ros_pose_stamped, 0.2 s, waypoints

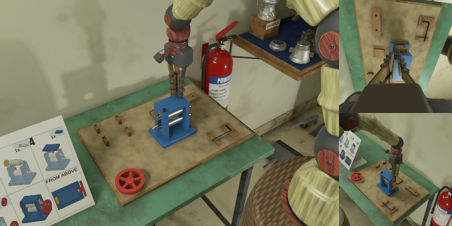R 619 -102 183, -1 1 -100, -100 4 1, 11. Base. Camera -43 548 880, 56 -51 -65, -69 -73 -2
pose: {position: {x: 0.6191, y: -0.1018, z: 0.1833}, orientation: {x: 0.693, y: -0.721, z: -0.006, w: 0.000}}
gripper: {position: 0.0105}
base: {forward: 0.0000, left: 0.0000, turn_left: 0.000}

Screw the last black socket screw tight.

pose: {position: {x: 0.6207, y: -0.1040, z: 0.1837}, orientation: {x: 0.627, y: -0.779, z: 0.000, w: 0.002}}
gripper: {position: 0.0005}
base: {forward: 0.0002, left: 0.0000, turn_left: 0.000}
